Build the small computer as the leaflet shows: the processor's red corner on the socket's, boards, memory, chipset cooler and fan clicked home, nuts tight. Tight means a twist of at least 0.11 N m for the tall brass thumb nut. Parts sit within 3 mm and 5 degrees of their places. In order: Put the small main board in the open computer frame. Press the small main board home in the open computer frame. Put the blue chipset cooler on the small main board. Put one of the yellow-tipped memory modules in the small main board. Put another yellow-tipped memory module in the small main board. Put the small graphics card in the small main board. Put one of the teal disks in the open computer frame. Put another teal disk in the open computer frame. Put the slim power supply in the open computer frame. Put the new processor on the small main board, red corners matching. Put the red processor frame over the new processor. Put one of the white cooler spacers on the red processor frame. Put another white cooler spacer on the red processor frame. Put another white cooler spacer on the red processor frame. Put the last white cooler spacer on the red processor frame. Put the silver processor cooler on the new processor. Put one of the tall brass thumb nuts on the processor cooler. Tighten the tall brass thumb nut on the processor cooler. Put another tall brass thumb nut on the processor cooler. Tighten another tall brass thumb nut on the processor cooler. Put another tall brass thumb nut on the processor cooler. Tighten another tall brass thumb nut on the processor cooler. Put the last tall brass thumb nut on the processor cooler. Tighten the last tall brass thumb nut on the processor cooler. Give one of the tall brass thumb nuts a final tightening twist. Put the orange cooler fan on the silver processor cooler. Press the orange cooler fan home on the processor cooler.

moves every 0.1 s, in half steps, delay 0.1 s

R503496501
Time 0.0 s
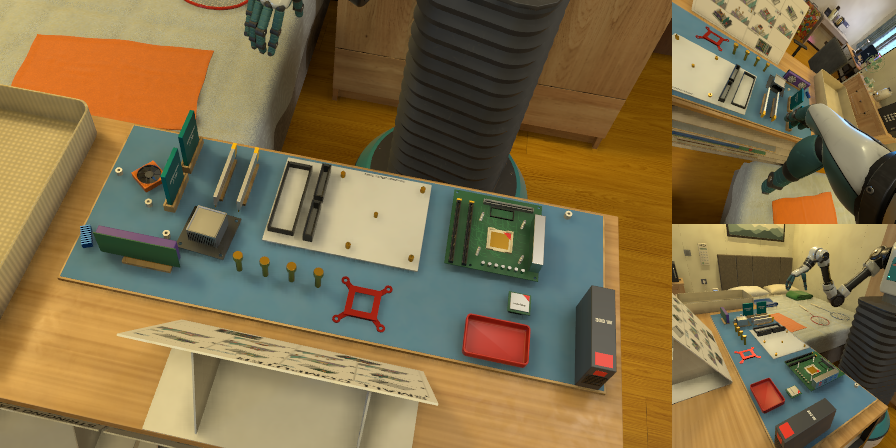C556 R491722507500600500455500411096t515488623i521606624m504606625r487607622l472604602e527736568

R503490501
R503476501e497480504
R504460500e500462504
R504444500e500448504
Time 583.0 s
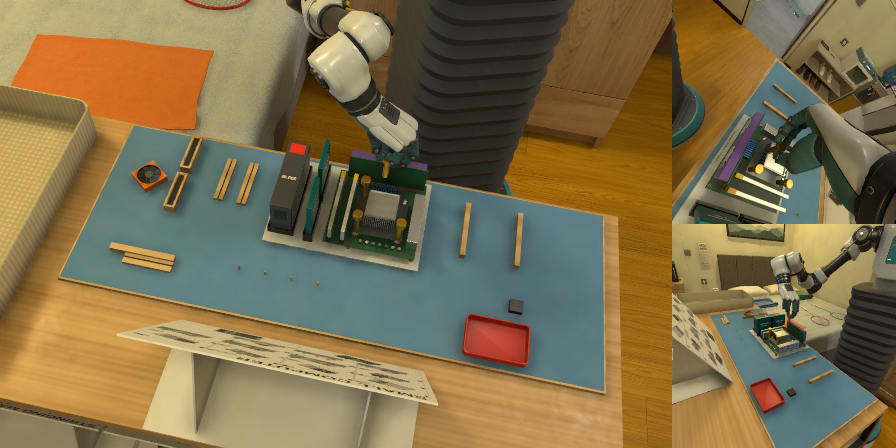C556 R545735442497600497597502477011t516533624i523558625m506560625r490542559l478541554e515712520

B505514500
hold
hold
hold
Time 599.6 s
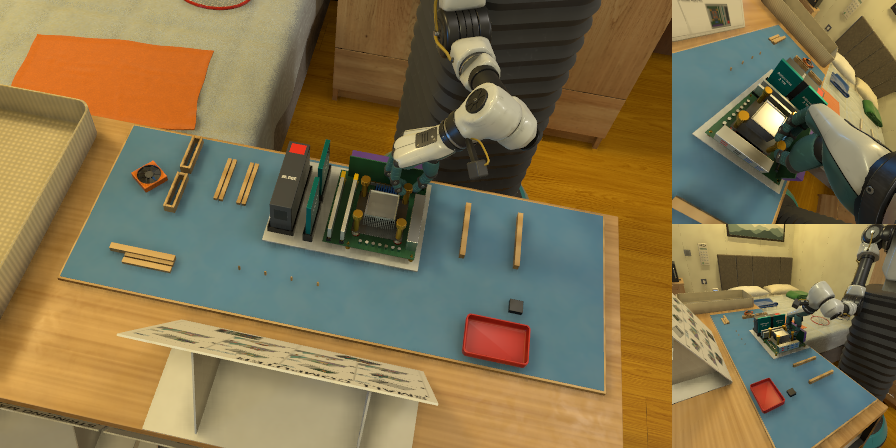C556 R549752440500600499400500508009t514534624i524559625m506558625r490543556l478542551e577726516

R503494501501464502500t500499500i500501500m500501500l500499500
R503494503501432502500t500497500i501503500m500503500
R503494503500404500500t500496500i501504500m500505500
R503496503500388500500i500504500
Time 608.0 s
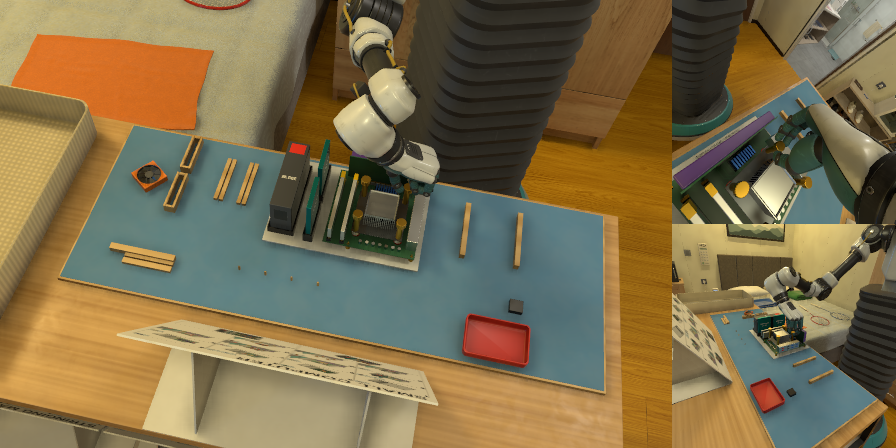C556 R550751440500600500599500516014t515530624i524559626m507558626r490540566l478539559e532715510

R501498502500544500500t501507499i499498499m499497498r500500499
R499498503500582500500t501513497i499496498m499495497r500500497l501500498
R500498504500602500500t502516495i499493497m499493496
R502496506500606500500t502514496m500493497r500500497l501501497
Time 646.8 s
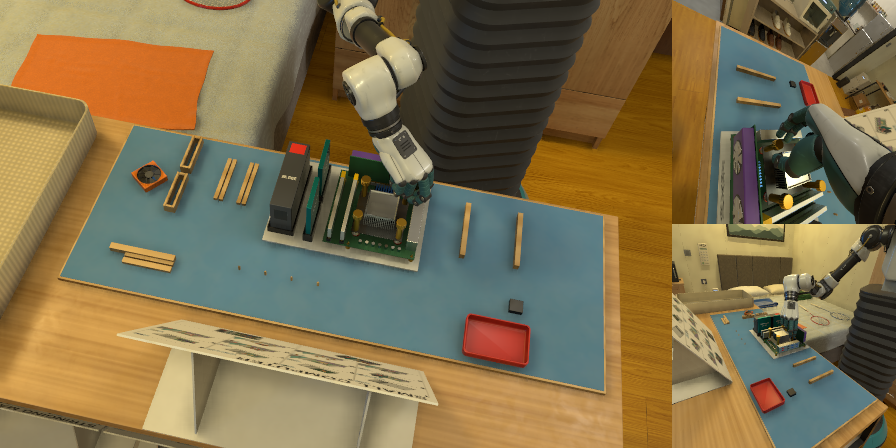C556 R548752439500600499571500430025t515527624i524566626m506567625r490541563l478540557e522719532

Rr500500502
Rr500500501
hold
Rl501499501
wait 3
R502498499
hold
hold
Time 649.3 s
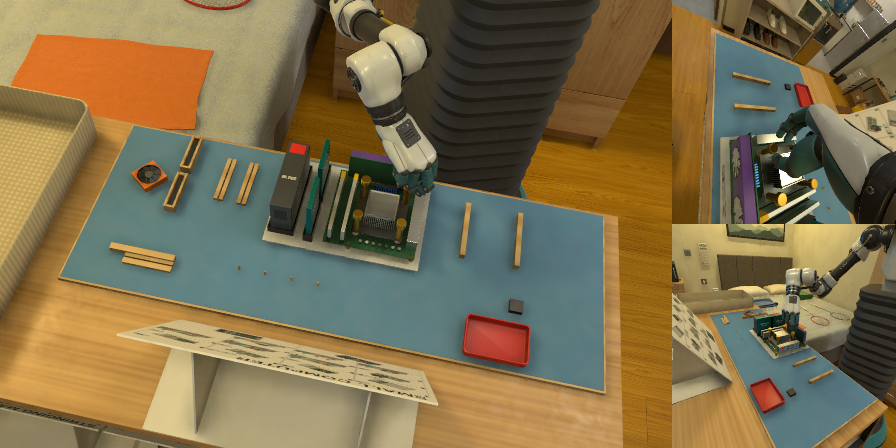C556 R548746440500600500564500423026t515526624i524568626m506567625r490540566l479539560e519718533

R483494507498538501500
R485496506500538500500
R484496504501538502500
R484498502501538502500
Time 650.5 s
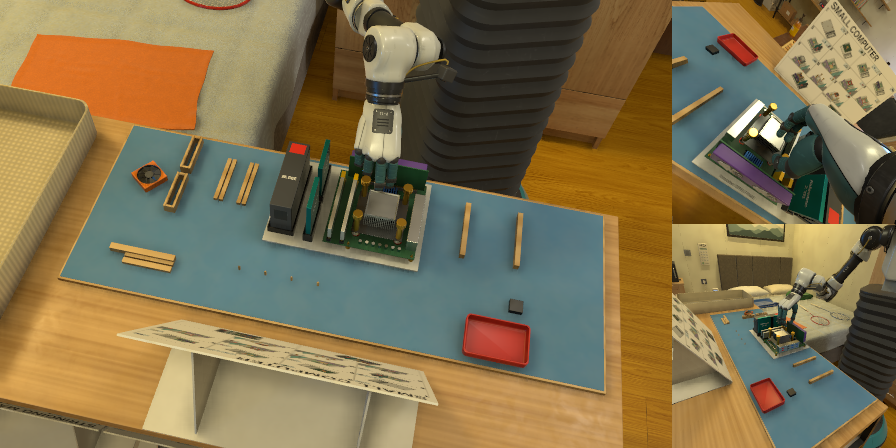C556 R536746443501600500486500401027t515526624i524568626m506568625r490540566l479539560e527724542

R484504504500538500500
R483506505500538500500
R483510505501538502500
R484516504501538502500
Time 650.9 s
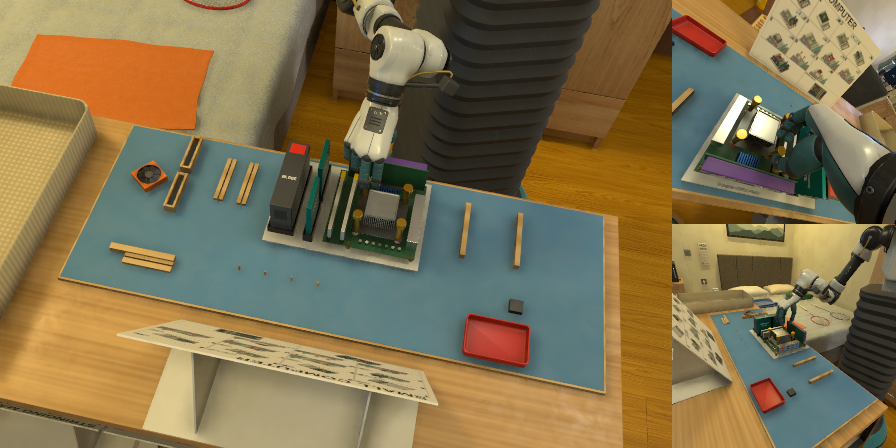C556 R532748444501600500457500410027t515526624i524568626m506568625r490540566l479539560e533727541

R486522503500534500500
R492520501500522500500
R496514502501510502500
hold
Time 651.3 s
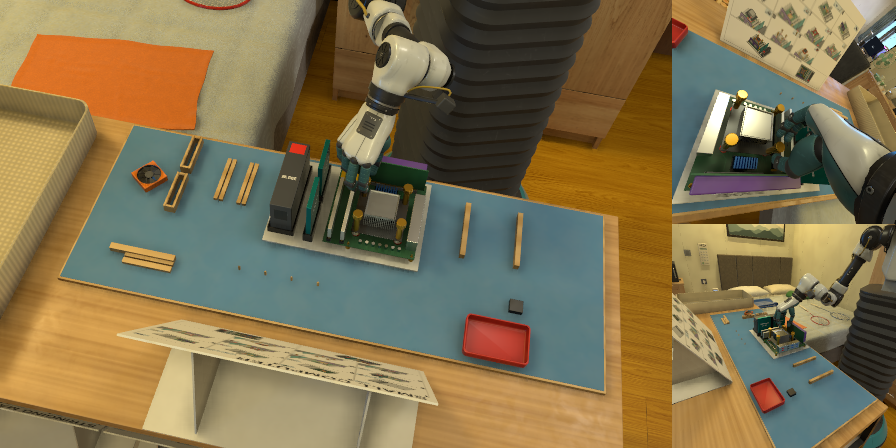C556 R530752444501600500445501417027t515526624i524568626m506568625r490540566l479539560e538729541

hold
R503498501500500500500
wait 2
Rt500504500i500494500m500495500
hold
Rt500504500i500494500m500495500
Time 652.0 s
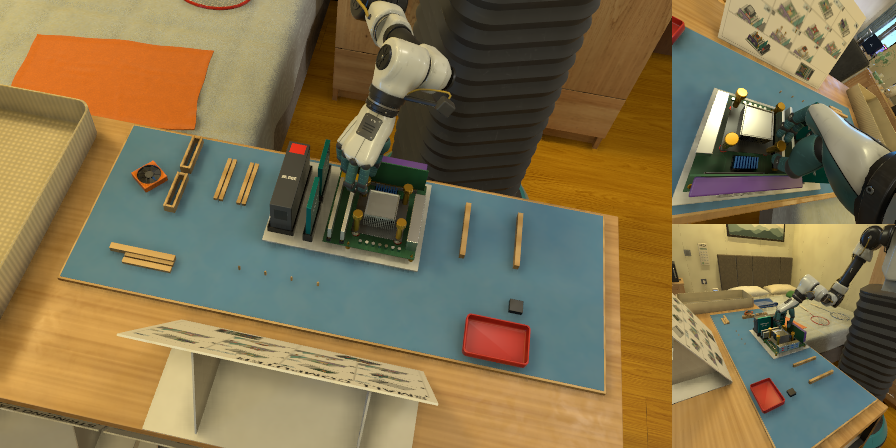C556 R530752445501600500445501417022t515528624i524565626m506566625r490540566l479539560e538729541

Rt500503500i500494500m500495500
Rt500503500i500494500m500495500
Rt500503500i500494499m500495500
Rt500504500i500499499m500499500
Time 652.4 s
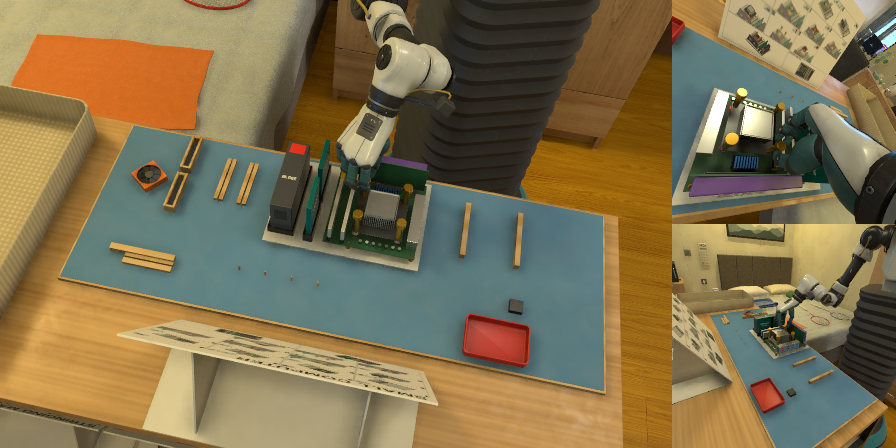C556 R530752444501600500445501417013t515531624i524558626m506559626r490540566l479539560e538729541

Rt501510497i498493497m500495497r500500499l500500499
Rt502521493i497488496m499490495r500500497l500500498
Rt503522492i497487496l501500497
Rt502519493r500500497
Rt503520492i498487495m500491496r500500497l501501497
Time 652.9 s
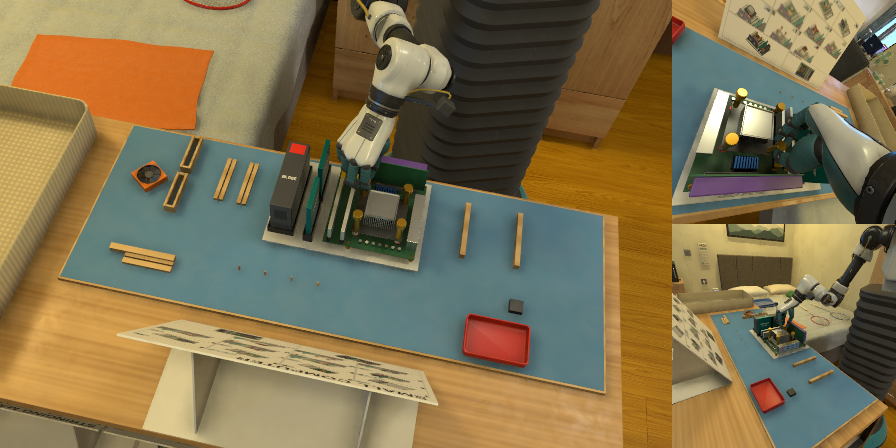C556 R530752444501600500445501417009t515534624i524557626m506558625r490540563l479539557e538729541

Rr500500497
Rr500500497l500500498
Rr500500497l500500498
R502496499500502500500
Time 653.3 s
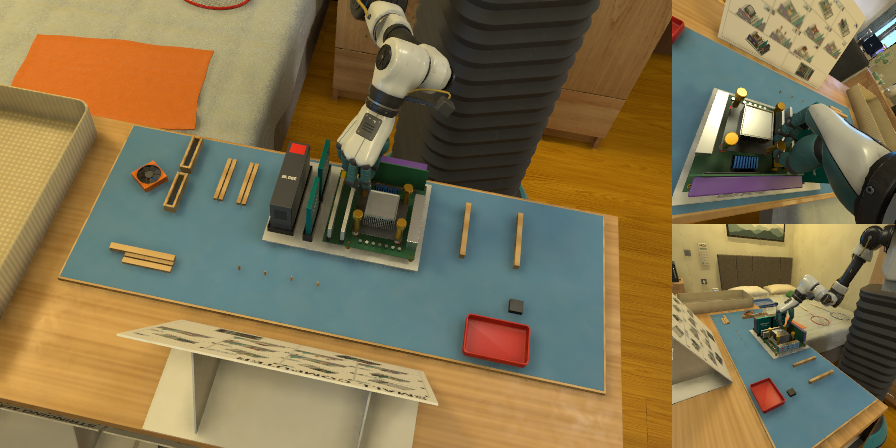C556 R530752445501600500445501417008t515534624i525557626m506557624r490540559l479539554e538729541

R502496499500514500500
R502496499500528500500r499501498l500501498
R503496501500534500500
R502496499500536500500
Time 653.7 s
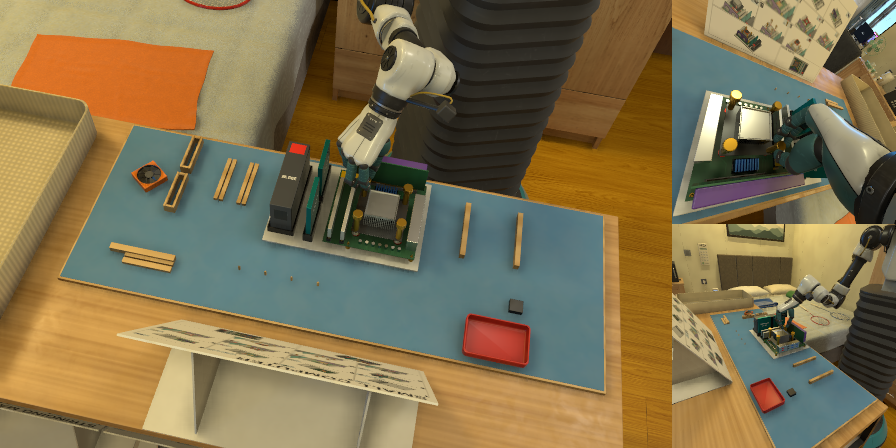C556 R530752445501600500432501426008t514534624i525556625m506557625r490541557l479540552e543731539

R502496499500536500500r500502499l500501499
R503496501501536502500t505522492m499491496
R501496502501536502500t507525490i496488495m499489495
R501496502500536500500t508528488i495486494m499487494
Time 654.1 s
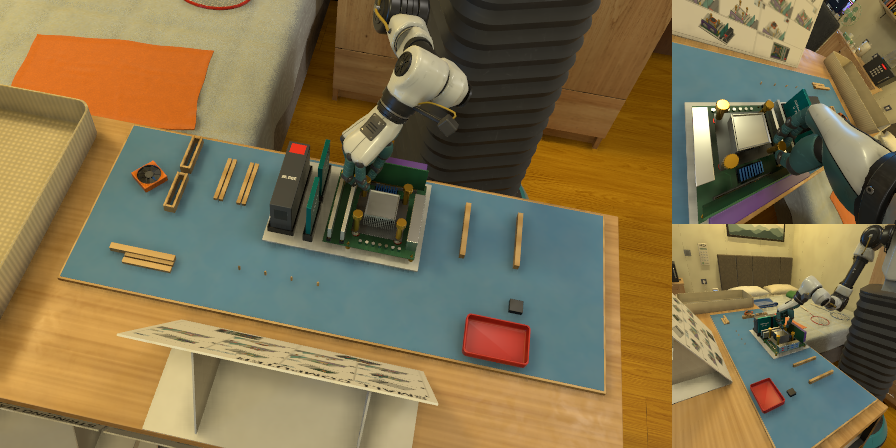C556 R530752444501600500416500446008t512534623i525555625m506558625r490542556l478541551e550731534

R501496502500536500500t509529487m499486493
R501496502500534500500
R500496504503528501500
R500496504503520501500
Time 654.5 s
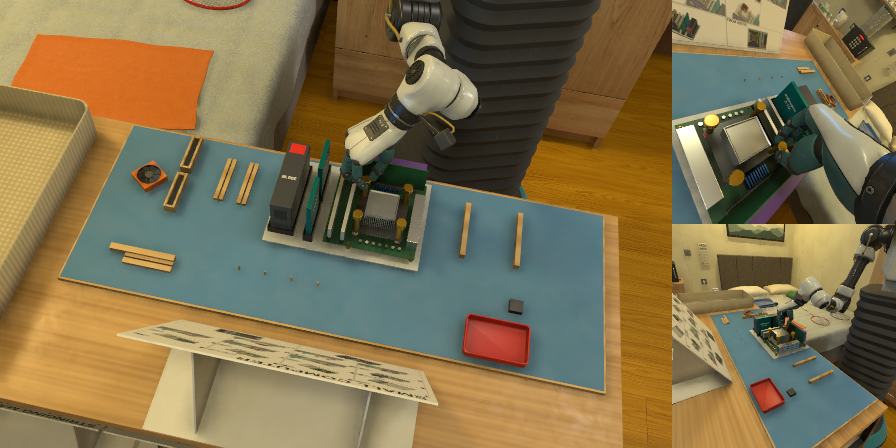C556 R530752444501600499406501466008t512534623i523556625m505558625r490543556l478541551e555731529

R500496504500514500500
R500496504500512500500
R500496504500512500500
R500496504500512500500
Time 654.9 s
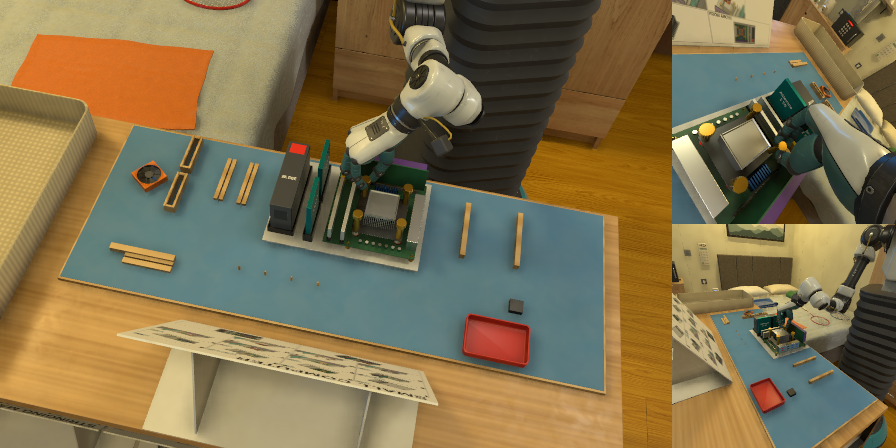C556 R530752444501600499403500475008t511534623i523555625m505558625r490543556l478541551e556730527

R500496504500512500500t511529487i497485493
R500496504502512499500
R500496504502512499500
R500496504500512500500
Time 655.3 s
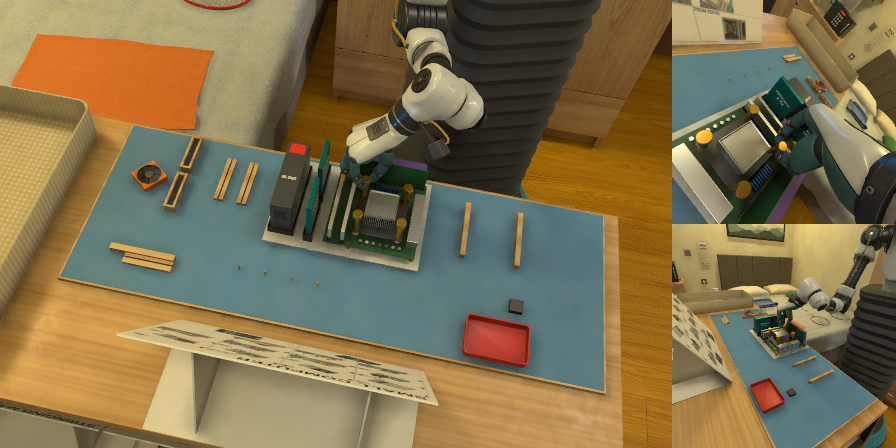C556 R530752444501600500401501483007t511534623i523555625m505558625r490543556l478541551e557730525

R500496506500512500500
R500496506501512502500
hold
R500496506502504499500
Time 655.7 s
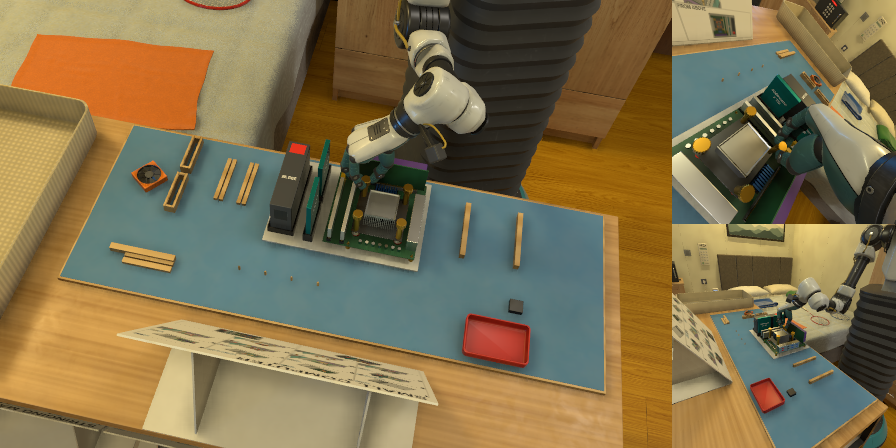C556 R530752444500600499400500490007t511534623i523555625m505558625r490543556l478541551e558729523

Rt512529487
hold
hold
hold
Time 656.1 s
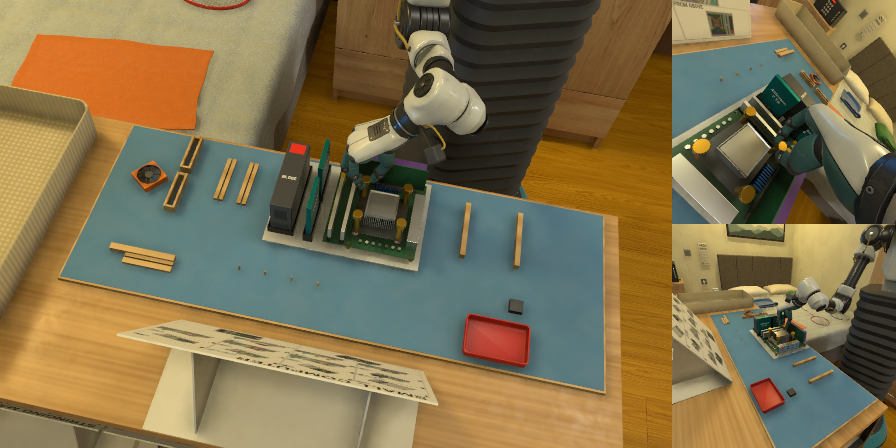C556 R530752444501600500400501491007t512534623i523555625m505558625r490543556l478541551e558729523

hold
hold
hold
Rt512530487
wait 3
R502496504500500500500
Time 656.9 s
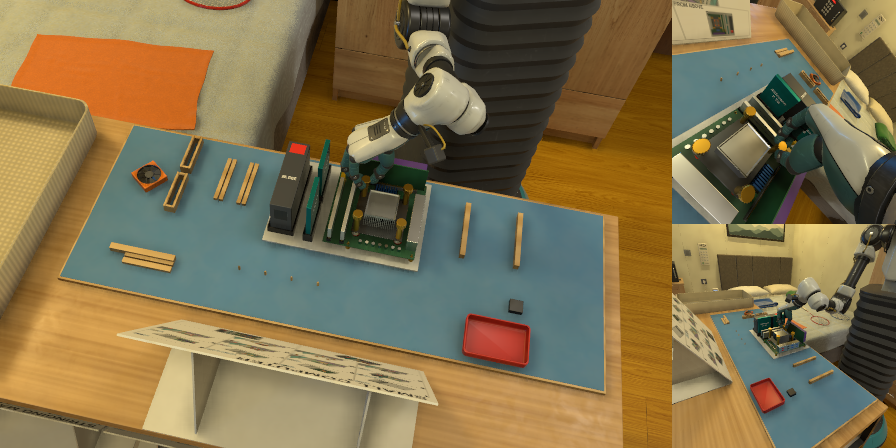C556 R530752444501600500400501491007t513534624i523555625m505558625r490543556l478541551e558729523

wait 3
Rt507518493i498490496m501491496
Rt501503499i500498499m500498499
Rt500498500i500502500m500502500
Rt500497500i500504500m499503500
Rt501494500i500509500m500507500r500499501l500499501
